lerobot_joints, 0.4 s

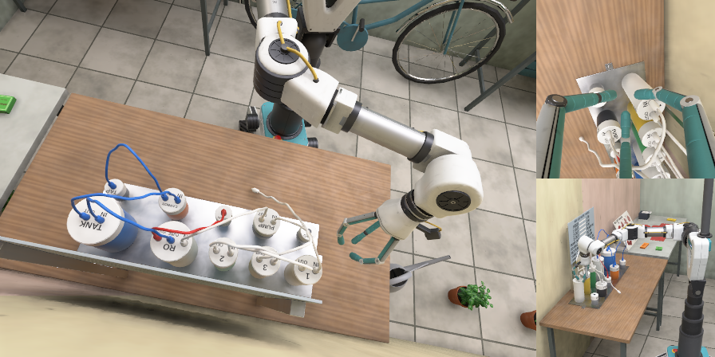R joints 90 9 -89 67 72 -99 116, 734 -54 230, 16 -27 -95, 48 -82 31, 30, tips 0 -22 199, 19 10 200, -19 11 199. Torso joints 368. Base. Camera 808 -358 909, -36 17 -92, 13 98 13
{"j1.pos": 90.4, "j2.pos": 8.7, "j3.pos": -88.8, "j4.pos": 67.1, "j5.pos": 71.8, "j6.pos": -98.6, "j7.pos": 116.5, "grip.pos": 17, "thumb_x.pos": 0.0, "thumb_y.pos": -21.6, "thumb_z.pos": 199.5, "index_x.pos": 18.9, "index_y.pos": 10.5, "index_z.pos": 199.5, "middle_x.pos": -18.7, "middle_y.pos": 10.8, "middle_z.pos": 199.3, "t1.pos": 367.6, "forward.pos": 0.0, "left.pos": 0.0, "turn_left.pos": 0.0}

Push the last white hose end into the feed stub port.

{"j1.pos": 87.4, "j2.pos": 21.0, "j3.pos": -86.9, "j4.pos": 94.2, "j5.pos": 74.8, "j6.pos": -96.4, "j7.pos": 111.9, "grip.pos": 17, "thumb_x.pos": 0.0, "thumb_y.pos": -20.8, "thumb_z.pos": 199.3, "index_x.pos": 18.6, "index_y.pos": 10.4, "index_z.pos": 199.7, "middle_x.pos": -19.3, "middle_y.pos": 11.4, "middle_z.pos": 199.4, "t1.pos": 367.3, "forward.pos": 0.1, "left.pos": 0.0, "turn_left.pos": 0.0}
